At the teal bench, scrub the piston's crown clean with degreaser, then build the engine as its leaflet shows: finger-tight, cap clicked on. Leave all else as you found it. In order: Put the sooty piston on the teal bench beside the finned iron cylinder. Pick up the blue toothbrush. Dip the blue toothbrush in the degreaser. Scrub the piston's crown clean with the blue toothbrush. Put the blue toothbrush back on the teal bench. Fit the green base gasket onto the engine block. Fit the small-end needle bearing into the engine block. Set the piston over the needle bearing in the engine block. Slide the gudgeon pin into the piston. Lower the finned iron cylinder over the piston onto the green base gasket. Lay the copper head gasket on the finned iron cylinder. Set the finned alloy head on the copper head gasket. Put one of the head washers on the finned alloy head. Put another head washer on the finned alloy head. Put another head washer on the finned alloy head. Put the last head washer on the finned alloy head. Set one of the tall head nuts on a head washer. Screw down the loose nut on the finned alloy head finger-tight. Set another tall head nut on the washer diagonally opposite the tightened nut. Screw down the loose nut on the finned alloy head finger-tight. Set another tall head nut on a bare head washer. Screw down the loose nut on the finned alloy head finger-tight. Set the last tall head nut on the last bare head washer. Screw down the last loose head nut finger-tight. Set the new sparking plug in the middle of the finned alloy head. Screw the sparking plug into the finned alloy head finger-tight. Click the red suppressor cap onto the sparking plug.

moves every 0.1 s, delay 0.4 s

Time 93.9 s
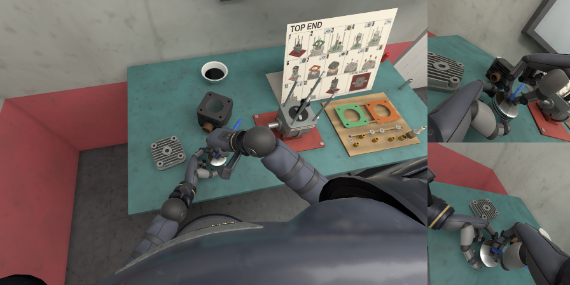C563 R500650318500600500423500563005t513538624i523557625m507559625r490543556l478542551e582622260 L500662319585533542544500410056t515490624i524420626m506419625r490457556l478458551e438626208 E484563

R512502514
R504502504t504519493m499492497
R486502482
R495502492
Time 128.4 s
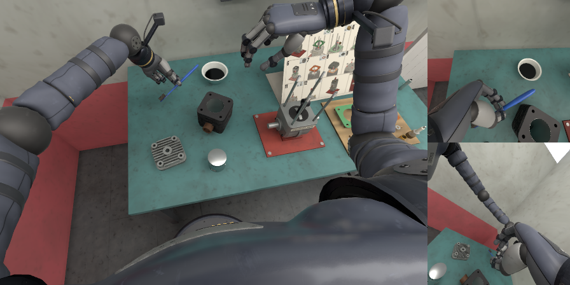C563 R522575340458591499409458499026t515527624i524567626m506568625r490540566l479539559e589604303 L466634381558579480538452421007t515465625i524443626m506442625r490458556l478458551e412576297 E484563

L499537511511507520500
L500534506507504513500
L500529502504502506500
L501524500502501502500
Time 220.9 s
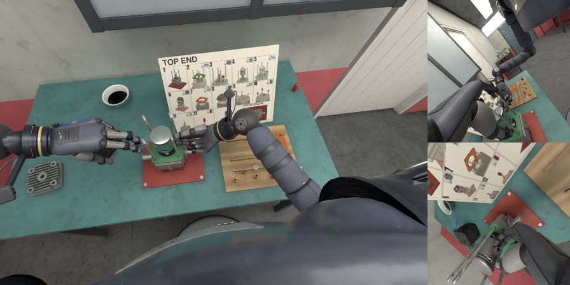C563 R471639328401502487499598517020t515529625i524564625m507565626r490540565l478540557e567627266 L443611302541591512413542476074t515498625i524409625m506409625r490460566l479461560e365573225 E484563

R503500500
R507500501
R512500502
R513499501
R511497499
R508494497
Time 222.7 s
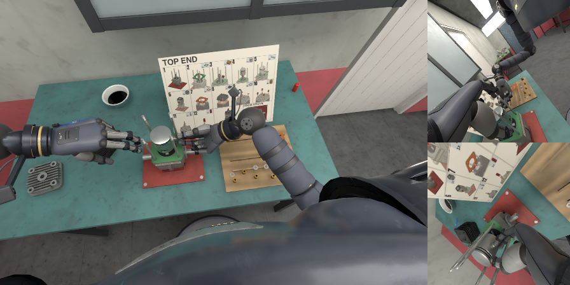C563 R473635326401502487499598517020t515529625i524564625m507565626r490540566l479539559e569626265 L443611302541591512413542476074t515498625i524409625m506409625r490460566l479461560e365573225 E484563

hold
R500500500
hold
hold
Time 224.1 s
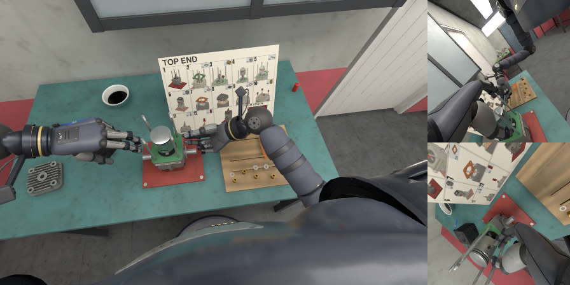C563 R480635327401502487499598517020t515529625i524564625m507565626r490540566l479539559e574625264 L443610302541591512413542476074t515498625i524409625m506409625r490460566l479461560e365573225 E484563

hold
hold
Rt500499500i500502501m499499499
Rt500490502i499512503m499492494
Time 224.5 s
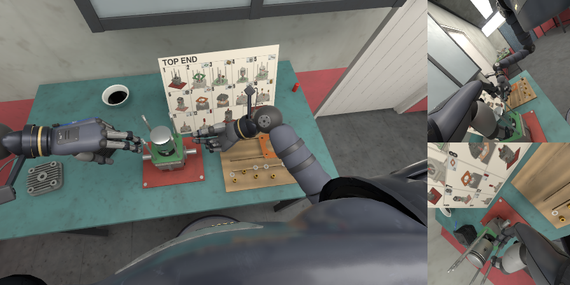C563 R485635328401502487499598517020t515529625i524564625m507565626r490540566l479539559e577624264 L443611302541591512413542476074t515498625i524409625m506409625r490460566l479461560e365573225 E484563

Rt500476502i497527502m499481477
Rt501466499i496534498m500481462
Rt501470496i495527495m501490460
Ri494514496m501497477
Rm500499491
Rm500500496
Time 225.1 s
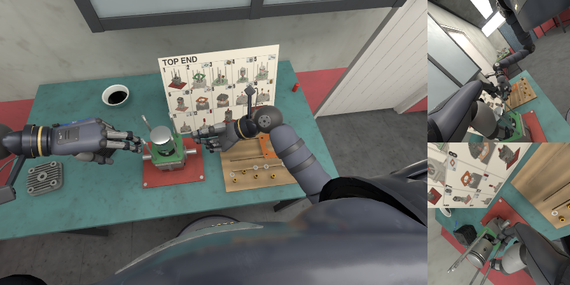C563 R485635328401502487499598517033t514518627i523579628m505554616r490540566l479539559e577624264 L443611302541591512413542476074t515498625i524409625m506409625r490460566l479461560e365573225 E484563

Rt500499500m500501497
hold
Li500499500
Lt500503500i499495500m500497500r500500504l500501502
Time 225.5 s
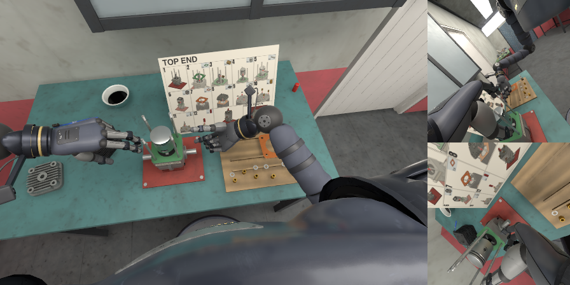C563 R485635328401502487499598517070t515489623i516605624m506542578r490540566l479539559e577624264 L443611302541591512413542476074t515498625i524409625m506409625r490460566l479461560e365573225 E484563

Lt500509500i498490500m499492500r499497528l501504514
Lt500512499i498488499m498488500r497470551l498488540
Lt500510498m498488500r497438547l493454545
Li499496499r498438524l492433524
Lr500465504l493450502
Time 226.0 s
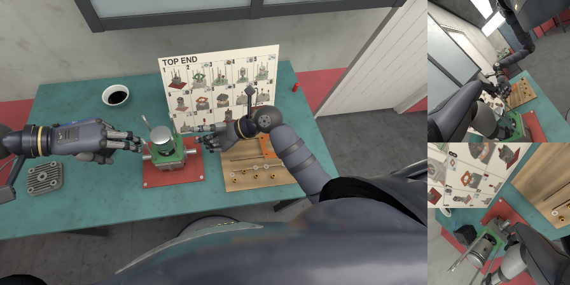C563 R485635328401502487499598517071t515488623i515605624m506543575r490540566l479539559e577624264 L443611302541591512413542476076t515499625i523407625m506408625r490460567l479461560e365573225 E484563

Lr500487498l500477493
Ll501493496
Ll501497498
hold
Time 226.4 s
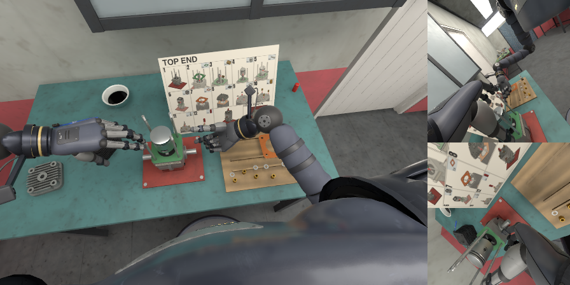C563 R485635328401502487499598517071t515488623i515605624m506543575r490540566l479539559e577624264 L443611302541591512413542476096t515511623i521395624m504394626r487406623l473420610e365573225 E484563

hold
hold
hold
hold
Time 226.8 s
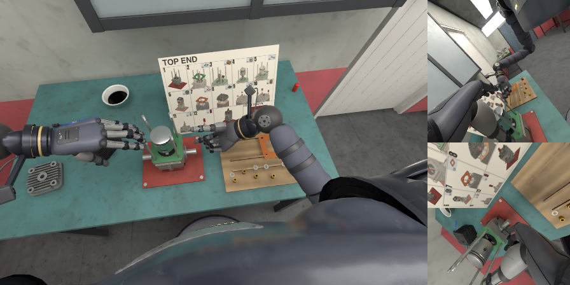C563 R485635328401502487499598517071t515488623i515605624m506543575r490540566l479539559e577624264 L443611302541591512413542476096t515512623i521394624m504394626r487393621l472397603e365573225 E484563

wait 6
R502499502504498500500t500511502i500491502 L495504504500502502500t500490502i500504502m500505500r501505500l500505503
R504499505509495499500t500518502i500484502 L489510510500505505500t500483501i500512501m500512499r501512500l500510505
R507498509516490498500i500485501 L479519518501510510500t500485501i500513501m500511500r500512500l500510505
R510497513522486498500t500511500i500489500 L471526525502514514500t500489500i500511500m500512500r500512500l500511503
R512496515526484497500t500511500i500490500 L466531530501516515500t500488500i500511500m500512500r500512500l500511501
R512496516527483497500t500513500i500489500 L464533531501517516500t500487500i500511500m500512500r500512500l500512500
R512495515528483497500t500511500i500489500 L464533530502517517500t500495500i500511500m500512500r500512500l500505500
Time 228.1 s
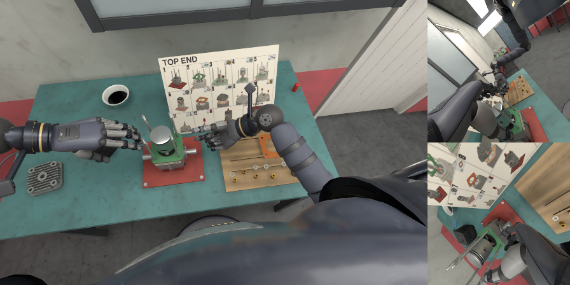C563 R486635329402504482499596526052t515501625i515593626m506543575r490540566l479539559e578624265 L440614305537593510410538480081t515499625i521404626m504402625r488402622l472405607e366575227 E484563

R513495515528483497500t500509500i500488500 L464532529502517518500t500497500i500504500m500505500r500505500l500504500e513503541
R512495514529483496500t500509500i500487500 L464533529502518518500t500498500i500505500m500505500r500505500e514500541
R512495513529483496500t500509500i501486500 L464533530502518518500m500504500
R512495513528482497500t500511500i501487500 L464534530502517518500t500497500m500502500
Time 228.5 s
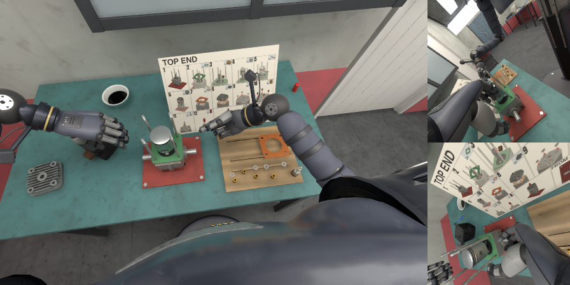C563 R491634334409519463492580560031t515515625i515579626m506543575r490540566l479539559e584620272 L424627317517598505402517504053t515485625i521418626m504417625r488417621l472420609e370581242 E484563

R512495513528482497500t500512499i501493499 L465533528502516517500t501485497i500509498m500505499
R512495513528483497500t500506498i500493498m500500499 L473529521502513513500t500499500i500501500m500501500
R512495512528483497500t502518493i503481492m500500497r500501498l500500498 L482524514502509509500i500498500
R512494511529482497500t500500499i500499500m500501500r500501500l500499500 L491514507
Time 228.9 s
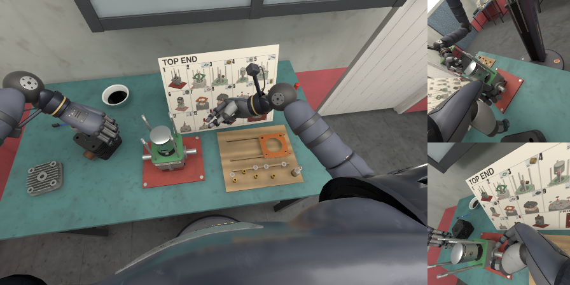C563 R497632340422541454477550584011t515526625i516563626m506543575r490540566l479539559e590616279 L408641330494600506405492530044t515483625i521424626m504424625r488423622l472422609e376582259 E484563

R512495511529482497500t501511496i502491496m500500499r500500499l500500499
R512495511528483497500t502523490i504479489m500500497r500500497l500500498
R512495511528483496500t504530485i506472483r500500497l501500497
R512496511529482496500t504527486i505474484m500500497r500500497l501501497
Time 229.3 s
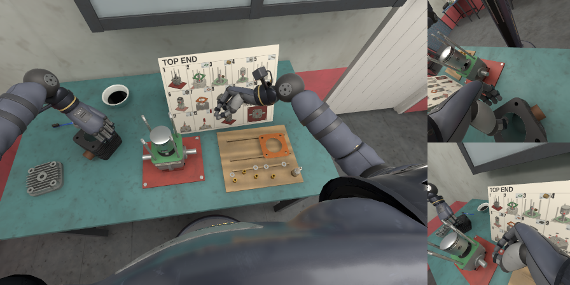C563 R502631346436564457455515588000t516539622i517550623m506543573r490540565l479539558e594612283 L397653338479597510414477545040t515480624i521426625m504425625r488424622l472422609e384583271 E484563

R512497511529482497500t500495503i498507503m500500504r500500503l500500503
R512497510528483497500t501495503m500499504r500500502l500500503
R512497509528483497500i499506502r500500502
R511497508525484497500m500500501r500500502l500500501
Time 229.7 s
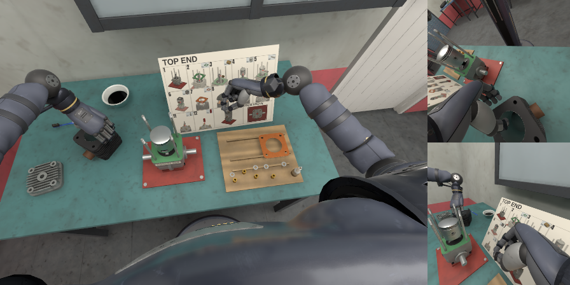C563 R508629351450582473433483573000t514542622i517550623m506544570r490540562l479539556e598608286 L397653338479597511414476545041t515481624i521425625m504425625r488424622l472422609e385583272 E484563

R510498508521487498500
R507499506515491498500
R504500503509494499500
hold
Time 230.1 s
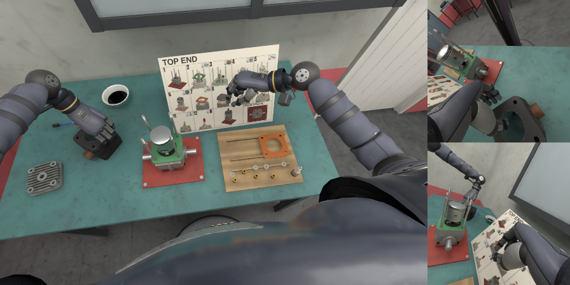C563 R514629357457590498417462541000t515537624i516556626m506543574r490540565l479539559e600606287 L397653338479597511414476545041t515481624i521425625m504425625r488424622l472422609e385583272 E484563

R500499500501499500500
hold
hold
hold
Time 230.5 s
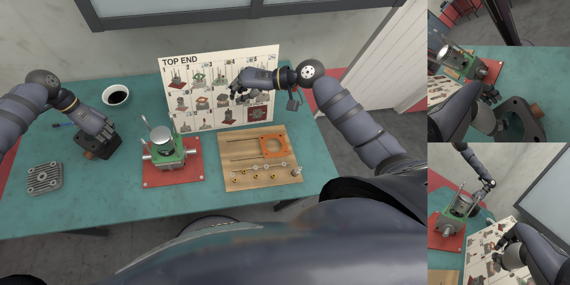C563 R516628359459590510413457523000t515537624i516557626m506543574r490540566l478539559e601605287 L397653338479597511414476545041t515481624i521425625m504425625r488424622l472422609e385583272 E484563

L501503500500501500500
L502507500
L503512499
L503516499
L503519500
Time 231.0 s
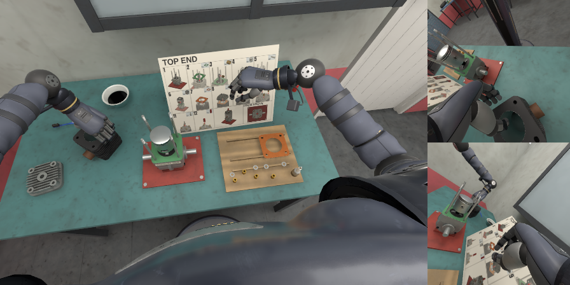C563 R516628359459590510412457523000t515537624i516557626m506543574r490540566l478539559e601605287 L397653338479597511414476545041t515481624i521425625m504425625r488424622l472422609e385583272 E484563

L502521500
L500523500
L500522500
L500520500
